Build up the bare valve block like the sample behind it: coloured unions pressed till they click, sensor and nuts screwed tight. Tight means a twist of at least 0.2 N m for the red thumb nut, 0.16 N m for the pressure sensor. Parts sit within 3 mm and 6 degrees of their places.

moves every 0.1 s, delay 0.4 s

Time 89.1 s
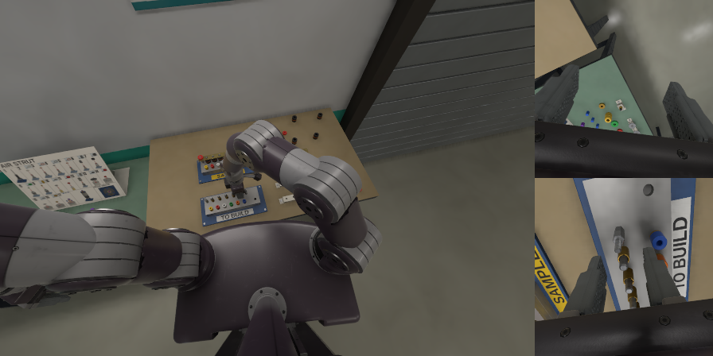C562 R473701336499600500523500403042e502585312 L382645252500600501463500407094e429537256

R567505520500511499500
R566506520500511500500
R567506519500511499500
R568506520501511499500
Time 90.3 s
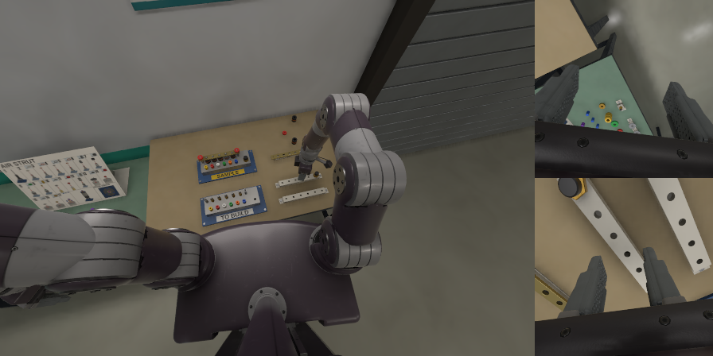C562 R548701360498600500482499402042e550581330 L381645252500600501463501407094e429537256

R501516500
R500505499
R500500499
hold
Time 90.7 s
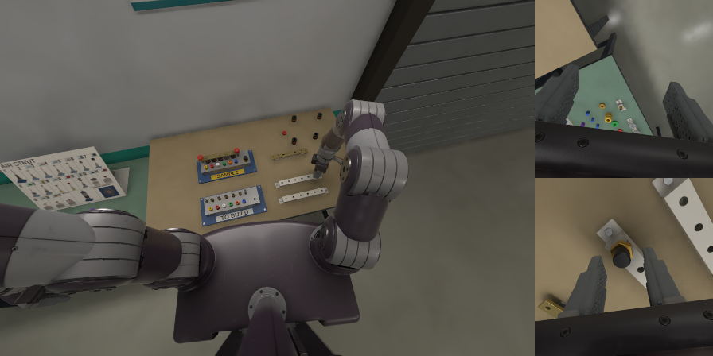C562 R565709365499600500472499404042e561590333 L381645252500600501463501407094e428537256

hold
hold
hold
R500500499
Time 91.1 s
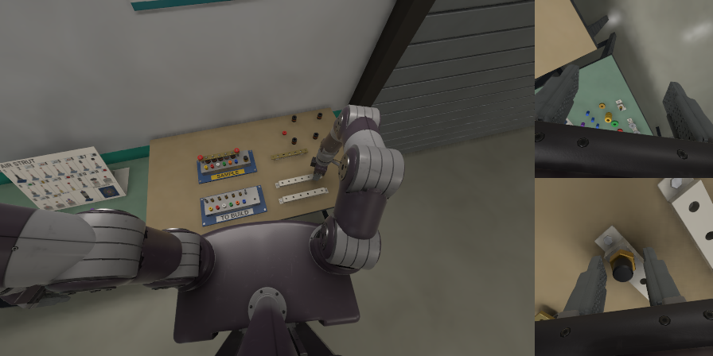C562 R565713365500600500472500404042e561594334 L381645252500600500463500407094e429537256

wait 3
R501499500500500500460
R501499500500500500460
R500500499500500500460
R500500499
R500496499
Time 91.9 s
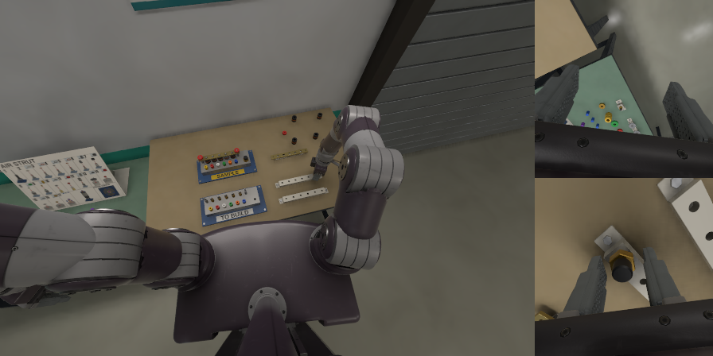C562 R565714365500600500472500404042e561594334 L381645252500600500463500407094e429537256

R500488499
R491482495500492500500
R473480487500479500500
R457482480500467500500
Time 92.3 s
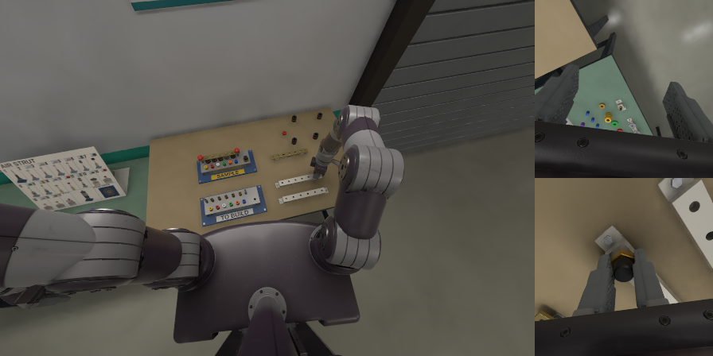C562 R565714365500600500472500404024e561594334 L381645252500600500463500407094e429537256

R448488476499459500500
R444493474499455501500
R443496473499453501500
R443496474500454501500e460494483 Le500499500
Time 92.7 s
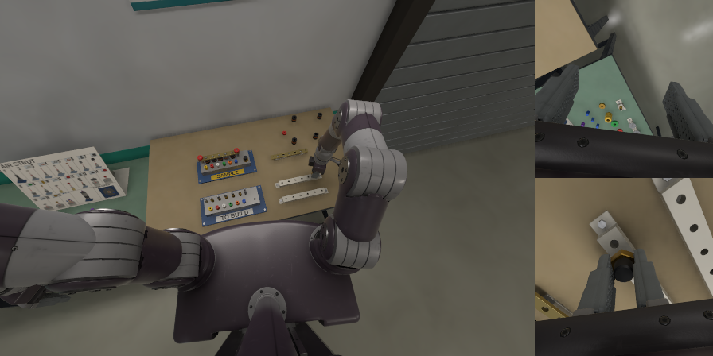C562 R559707362500600501487501401024e557587332 L381645252500600500463500407094e428537256

R443496473500454501500
R442495473499453501500
R443495473499454501500
R444497474499455501500
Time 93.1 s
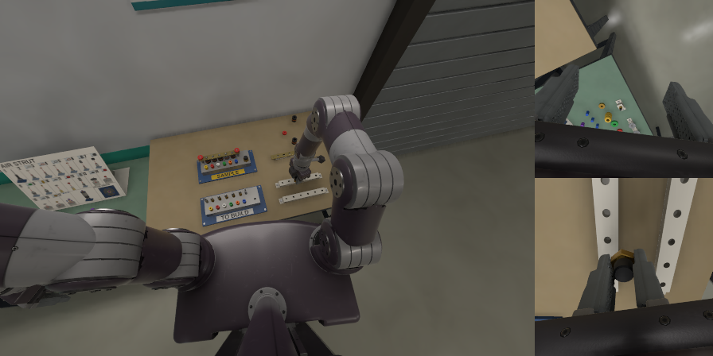C562 R536703351501600500551500414024e540581327 L382645252500600500463500407094e429537256

R447499475499457501500
R457503480499465502500
R471508487499477502500
R486508493499488501500
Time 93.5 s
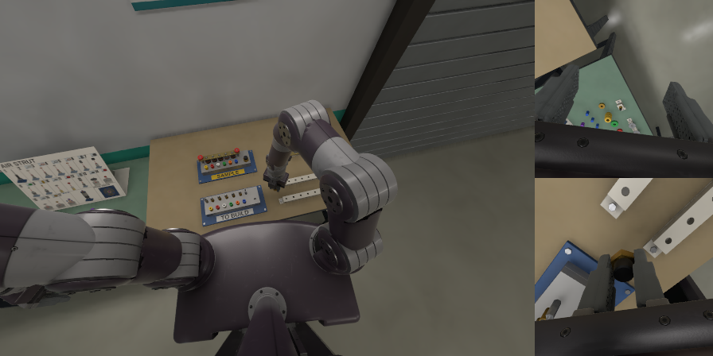C562 R510702340501600501595499468024e522579319 L382645252500600500463500407094e429537256

R495504498500495501500
hold
hold
hold
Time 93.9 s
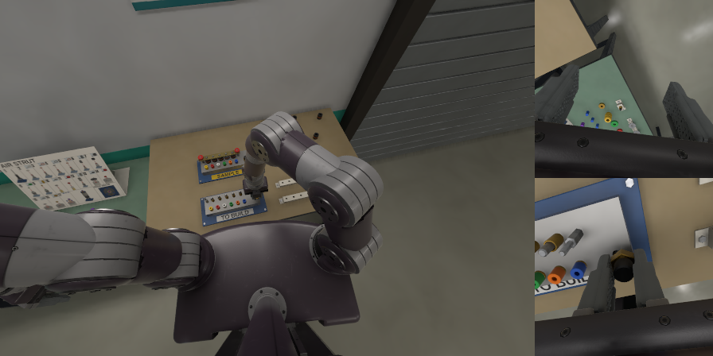C562 R492703331501600500598499520024e510581313 L382645252500600501463500407094e429537257

R501501500
R502503500
R502504500
R501505500
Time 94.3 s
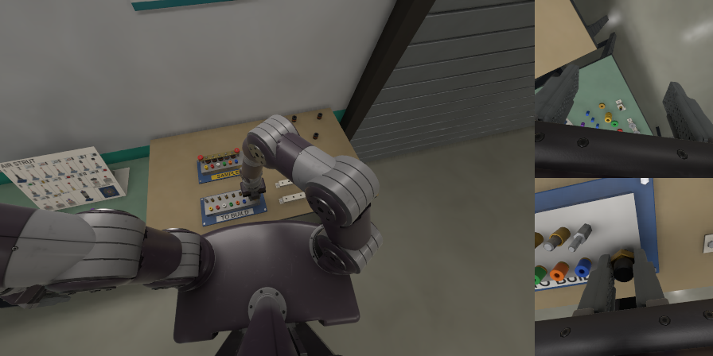C562 R490704330500600500597500524024e509582312 L382645252500600501463500407094e429537256

R500505499
R501504499
R501502499
hold
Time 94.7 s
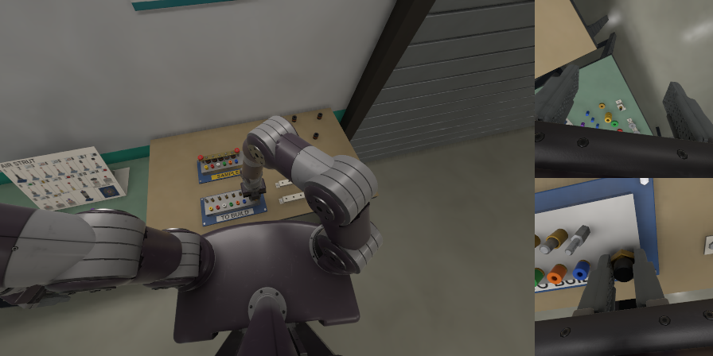C562 R490706330500600500597500524024e509583313 L382645252500600501463500407094e429537256

hold
hold
R500502499500524500500
R500502499500547500500
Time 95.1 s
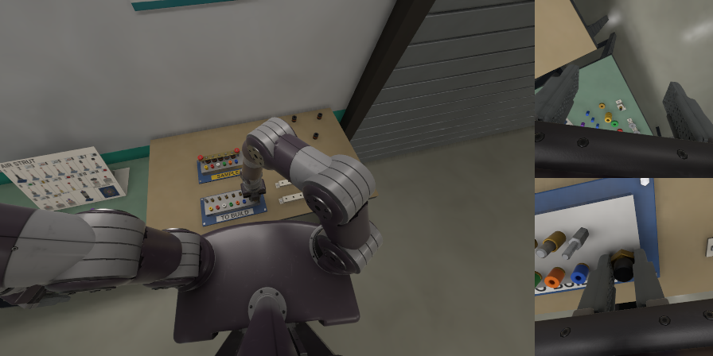C562 R490707331500600500597500524024e508585313 L382645252500600501463500407094e429537256

R500501499500554500500
R500501499500555500500
R500501499500556500500
R500501500500556500500
R500501500500556500500
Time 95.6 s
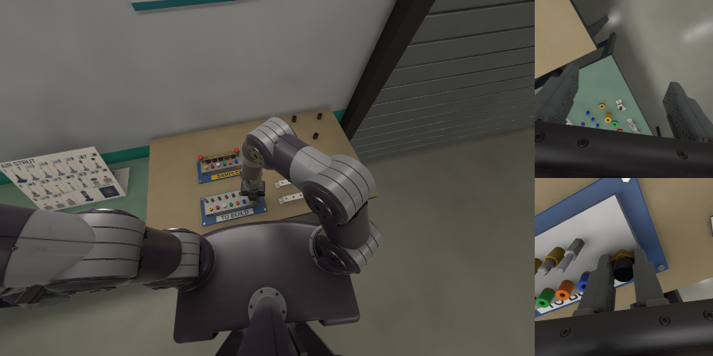C562 R490707331500600500599500489024e508585313 L382645252500600501463500407094e429537256

R500501500500556500500
R500501500500556500500
R500501500500556500500
R500501500500556500500
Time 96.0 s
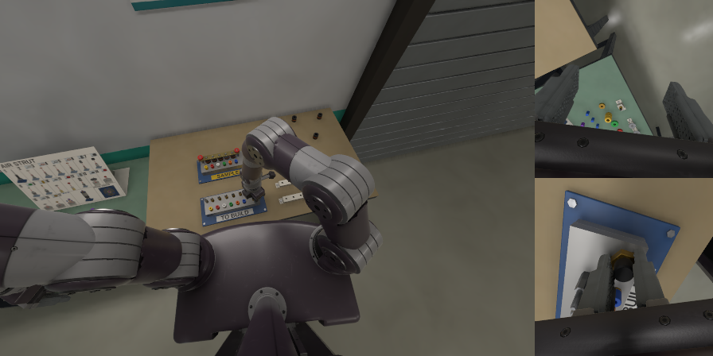C562 R490707331500600500558500418024e508585313 L381645252500600501463500407094e429537256

R501501500500557500500
R501501500500556500500
R501501500500556500500
R501500500500556500500
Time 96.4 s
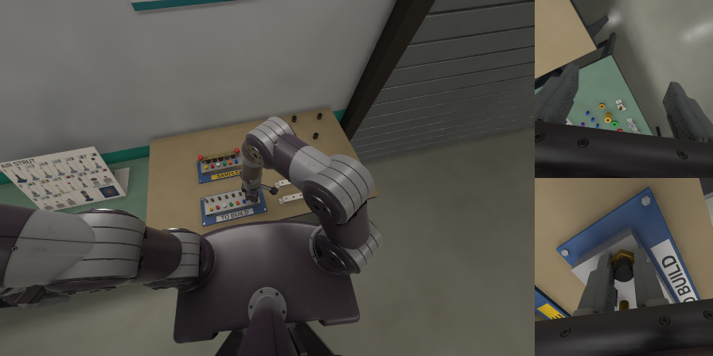C562 R490707331500600500477500403024e507585313 L381645252500600501463501407094e429537256

R501500500500556500500e502502497 Le500500499
R501500500500555500500
R501500500500555500500
R501500499500555500500
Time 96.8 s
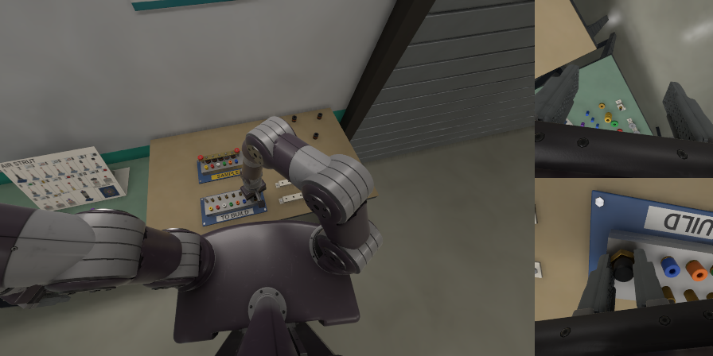C562 R490707331500600500411500454024e508585314 L382645252500600501463501407094e429537257

R501500499500555500500
R501500499500555500500
R501500499500554500500
R501500499500555500500
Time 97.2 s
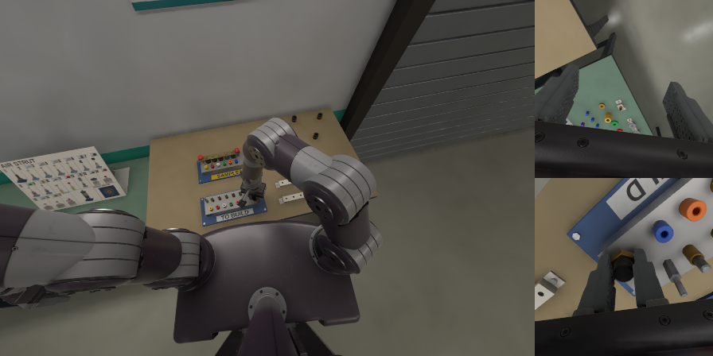C562 R490707331500600500407500537024e508585313 L382645252500600501463501407094e429537257

R501500499500556500500
R501500499500556500500
R501500499500551500500
R501500499500531500500
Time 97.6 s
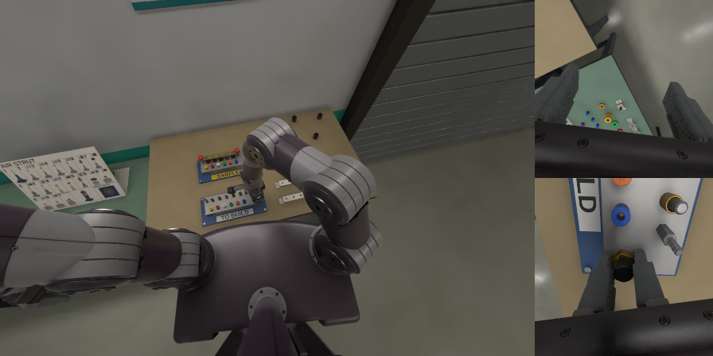C562 R490707331500600500465500594024e508585313 L382645252500600501463500407094e429537256

R501499499500511500500
hold
hold
R501500499500497500514
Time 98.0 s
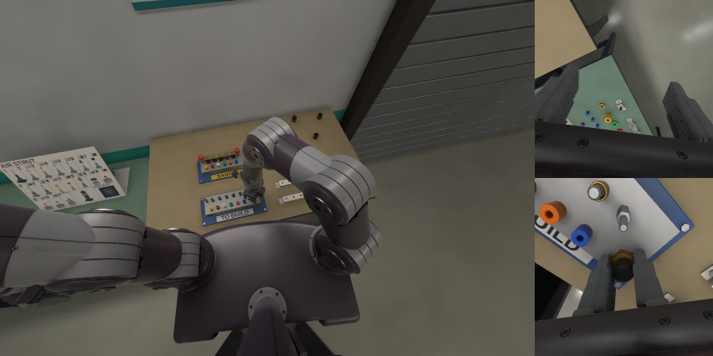C562 R490707330500600500546500589024e508585313 L382645252500600501463500407094e429537256

R501500499500493500500
R501500499500480500500
R500499500500466500500
R501499500500455500500
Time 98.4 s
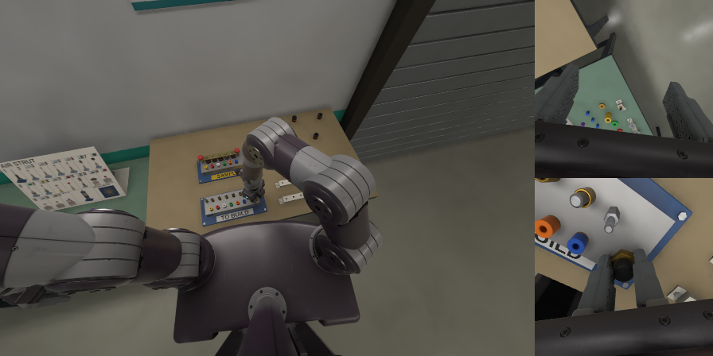C562 R490707330500600500554500584024e508585313 L382645252500600500463500407094e429537256

R501499500500447500500
R501499501500443500500
R501500500499442500500
R501500500499442500500
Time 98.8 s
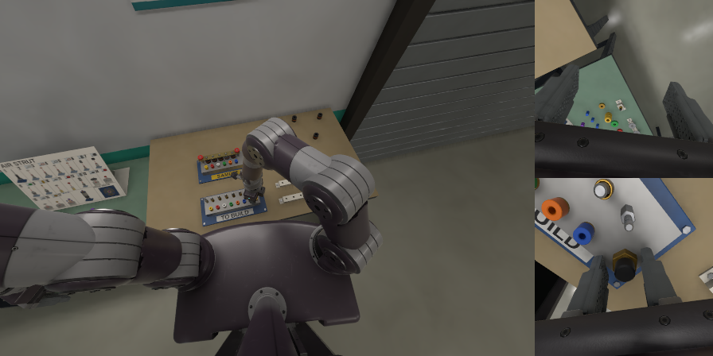C562 R490707330500600500526500596038e508585313 L382645252500600501463501407094e429537256

R501499500500442500500
R501499500500442500500
R500500500500443500500e502502498 Le499500500
R500500500500442500500
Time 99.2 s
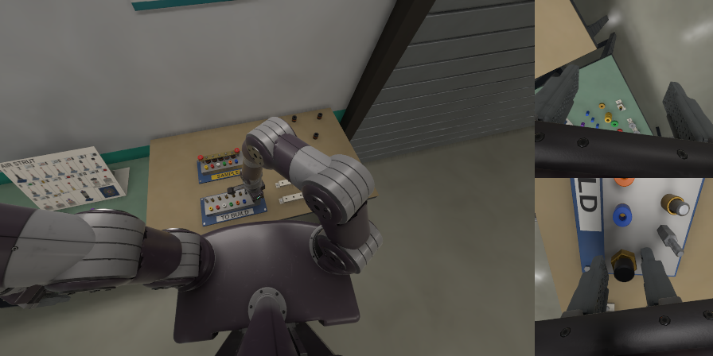C562 R490707330500600500444500583038e508585313 L382645252500600501463501407094e429537256

R501499500500442500500
R501499500500443500500
R501499500499443500500
R501500499499442500500
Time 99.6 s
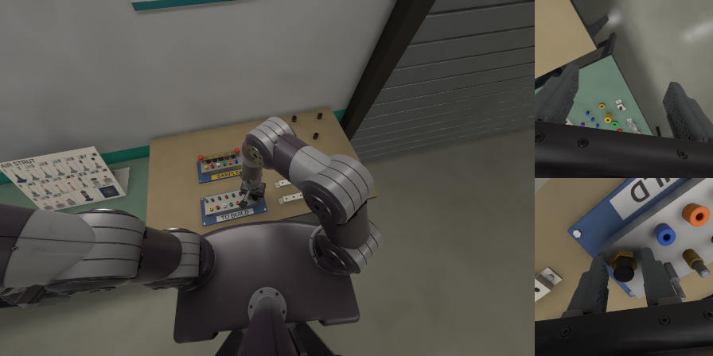C562 R490707331500600500400500509038e508585313 L382645252500600501463500407094e429537256

R501500499500442500500
R501499499500442500500
R501499499500442500500
R501500500500442500500
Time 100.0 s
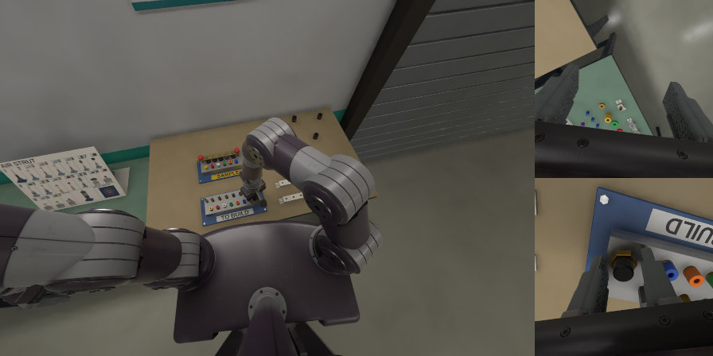C562 R490707331500600500430500429038e508585313 L382645252500600501463501407094e429537256

R501500500500442500500
R501499500500443501500
R501499500500443501500
R501500500500442500500
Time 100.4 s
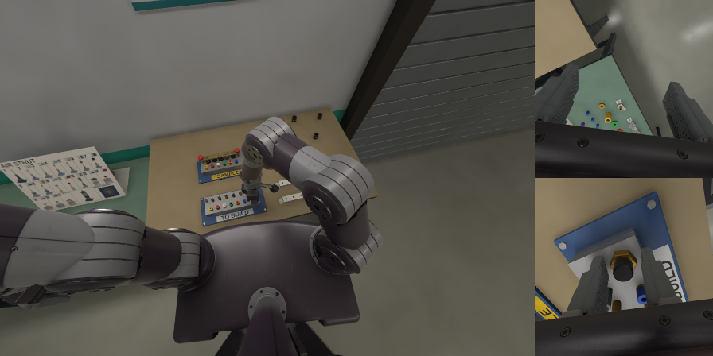C562 R490707330500600500511500401038e508585313 L382645252500600501463500407094e429537256

R501500499500447500500e502502497 Le499500501
R501499500500468500500
R501499500500489500500
hold
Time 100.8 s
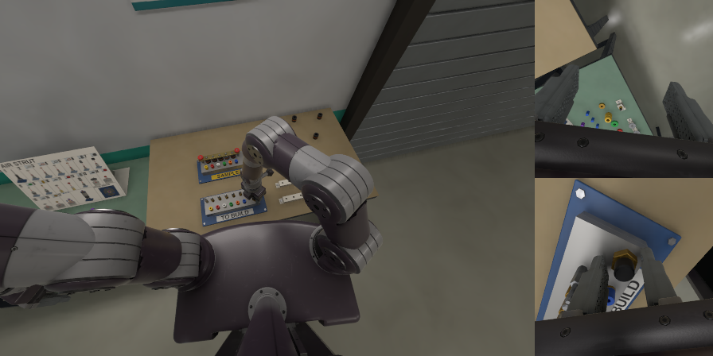C562 R490707331500600500578500438038e508585314 L382645252500600501463500407094e429537256

hold
R501499500500503500462
R501499500500507500500
R501500500500520500500
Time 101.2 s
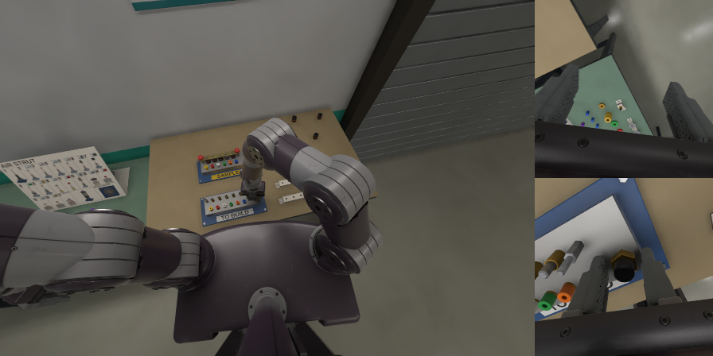C562 R490707331500600500600500496038e508585313 L382645252500600501463500407094e429537256

R501500500500534500500
R501500500501546500500
R501500500501553500500
R501500500500557500500
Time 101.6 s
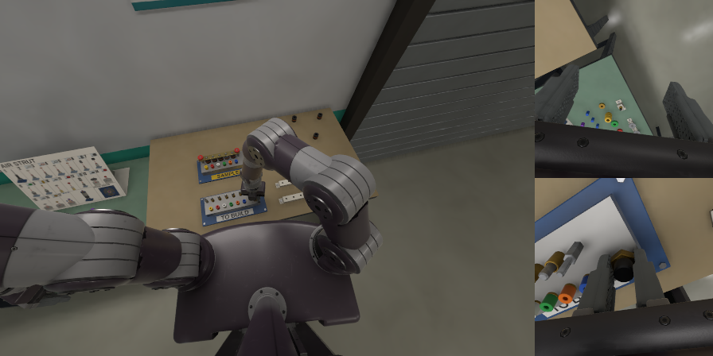C562 R490707331500600500600500491024e508585313 L382645252500600501463500407094e429537256

R501500500500558500500
R501500500500558500500
R501500499500558500500
R501500499500558500500
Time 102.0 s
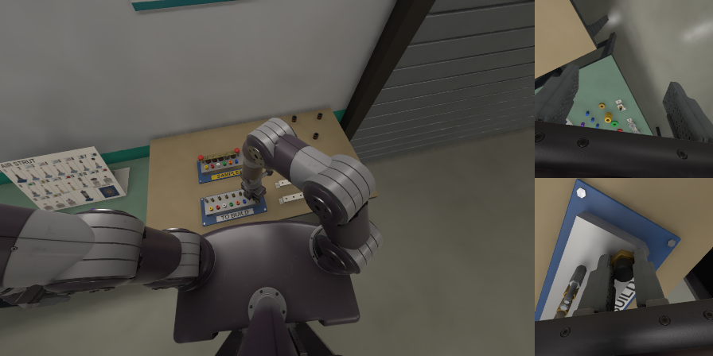C562 R490707331500600500573500432024e508585313 L382645252500600501463501407094e429537256

R501500499500558500500
R501500499500558500500
R501500499500558500500
R501500499500558500500
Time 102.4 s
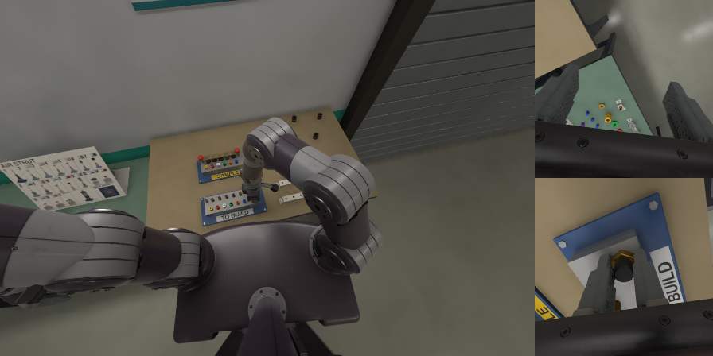C562 R490707331500600500493500400024e508585313 L382645252500600501463500407094e429537256

R501500499500558500500
R501500499500557500500
R501500499500557500500
R501500499500558500500
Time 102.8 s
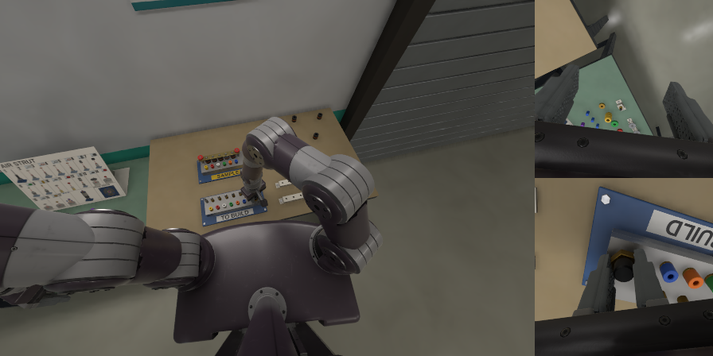C562 R490708331500600500418500443024e508585313 L382645252500600501463500407094e429537256

R500500499500558500500e501502497 Le500500499
R500500499500558500500
R500500499500558500500
R500500499500557500500
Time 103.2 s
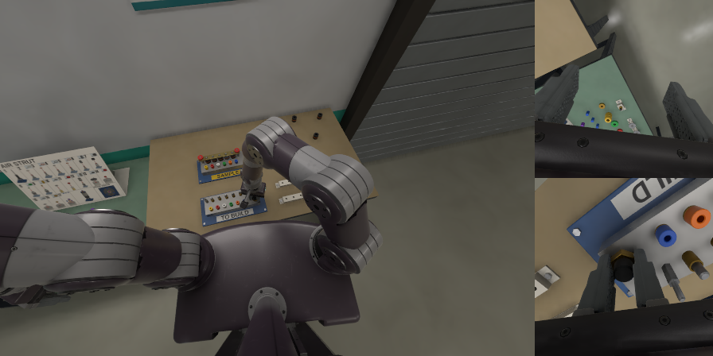C562 R490708331500600500401500517024e508585313 L382645252500600501463500407094e429537256

R500500499500558500500
R500500499500558500500
R500500499500554500500
R500500499500533500500
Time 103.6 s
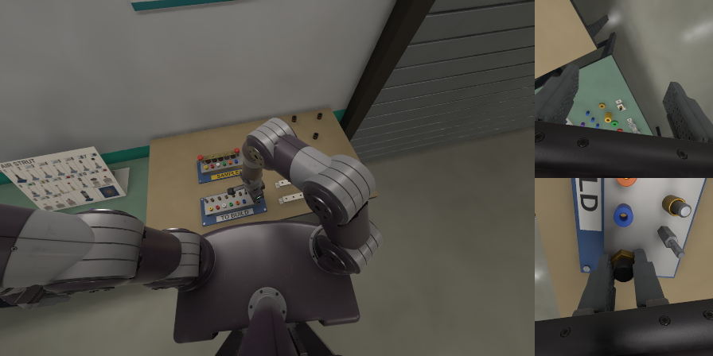C562 R490708331500600500462500592024e508585313 L382645252500600501463500407094e429537256

R500500500500511500500
hold
hold
R501499500500500500500
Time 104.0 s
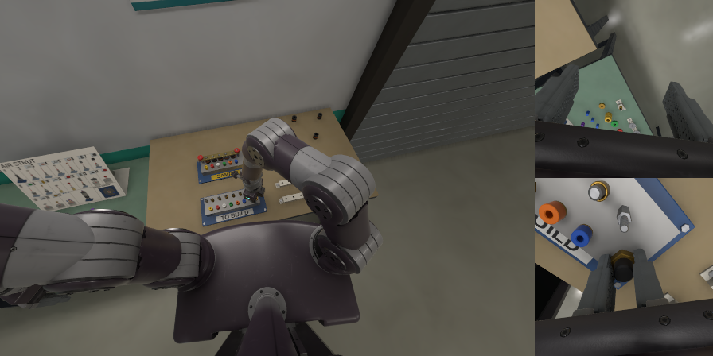C562 R490708330500600500537500593024e508585313 L381645252500600501463500407094e429537256

hold
hold
hold
R500500500500497500514
R500500499500493500500
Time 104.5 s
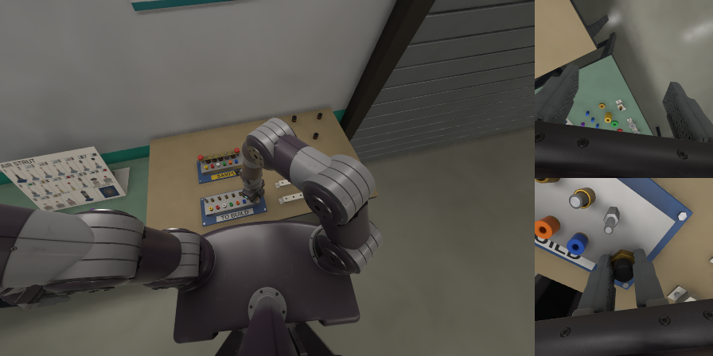C562 R490708331500600500555500584024e508585313 L382645252500600501463500407094e429537256

R501499499500480500500
R501499500500466500500
R501500500500454500500
R501500500499446500500
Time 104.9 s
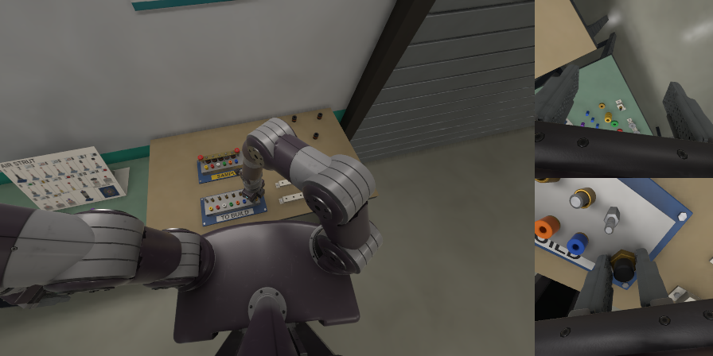C562 R490708331500600500553500585038e508585313 L382645252500600501463500407094e429537256

R501499500499444500500
R501499499500443500500
R501500499500442501500
R501500500500443500500
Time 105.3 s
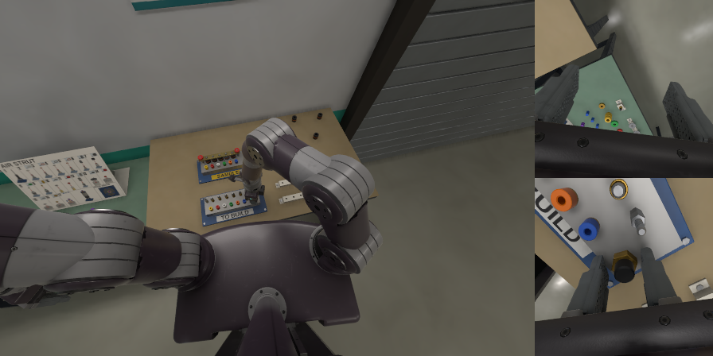C562 R490708331500600500507500600038e508585313 L382645252500600501463500407094e429537256

R501500500500442500500
R501499500500442500500
R501499500500443500500
R501499500500443500500
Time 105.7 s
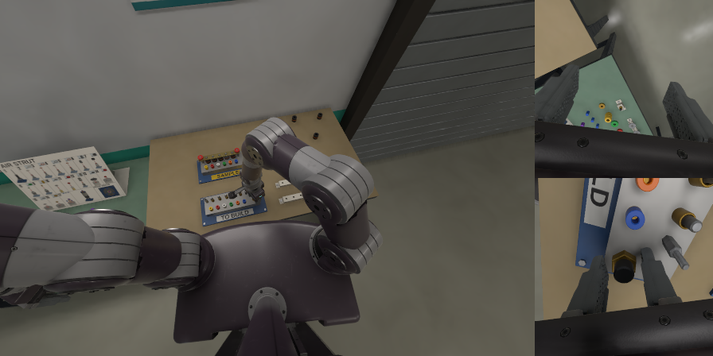C562 R490708330500600500428500569038e508585313 L382645252500600501463500407094e429537256

R501500499499443500500
R501500499499442500500
R501499500500443500500
R501499500501443500500e502501497 Le499500501
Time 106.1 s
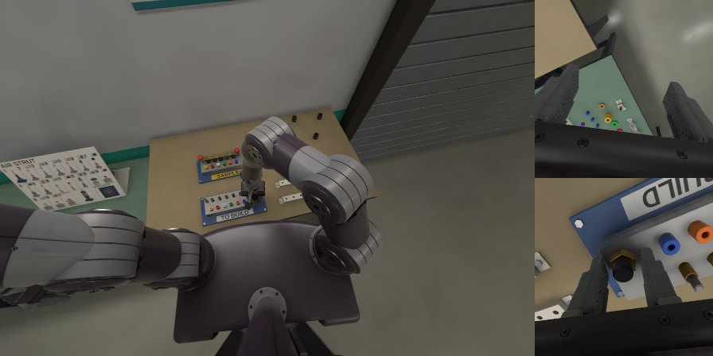C562 R490708331500600500401500487038e507585313 L382645252500600501463500407094e429537256

R501499500500442500500
R501499500500442500500
R501500499500442500500
R501500499500442500500
